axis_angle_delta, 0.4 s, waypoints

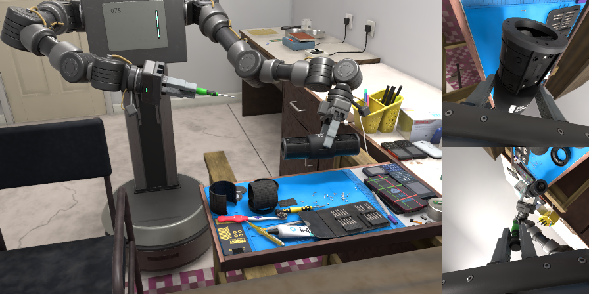R 684 133 291, 19 96 -22, -52 -10 -85, 16. L 719 486 116, 43 -45 -78, 84 -13 53, 69. Camera 1620 47 611, -88 15 -46, 18 98 -3

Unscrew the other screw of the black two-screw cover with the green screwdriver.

right position: 0.0 -0.1 -4.8; rotation: 0.54 -0.81 -0.24 0.1; gripper: 0.0
left position: -0.1 -0.1 -4.7; rotation: 0.36 -0.90 -0.26 1.0; gripper: 5.0
